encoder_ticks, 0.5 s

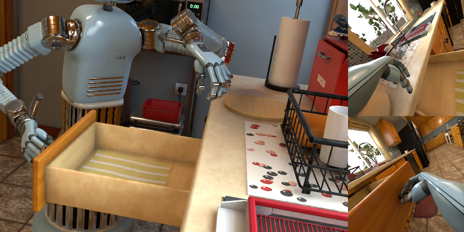R joints -35 40 6 128 -26 -6 137, 403 -299 768, 54 76 -37, 82 -58 1, 8, tips 17 78 126, 24 104 127, 6 103 128, -11 96 122, -28 99 106. L joints 84 51 -43 113 47 -98 66, 615 68 989, 0 0 -100, -100 0 0, 36, tips 16 -64 127, 25 -116 127, 6 -115 127, -11 -117 122, -28 -119 106. Torso joints 266. Camera 1480 -731 1302, -74 59 -32, 59 80 11
1654,2500,2117,3509,1756,1981,3609,8,17,78,126,24,104,127,6,103,128,-11,96,122,-28,99,106,3000,2624,1558,3339,2580,936,2799,36,16,-64,127,25,-116,127,6,-115,127,-11,-117,122,-28,-119,106,266

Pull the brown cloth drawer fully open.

1659,2518,2110,3515,1764,1963,3608,20,17,73,128,25,111,127,7,111,128,-11,106,122,-28,109,106,2999,2626,1559,3340,2580,935,2799,35,16,-63,127,25,-116,127,6,-116,127,-11,-116,122,-28,-119,106,266
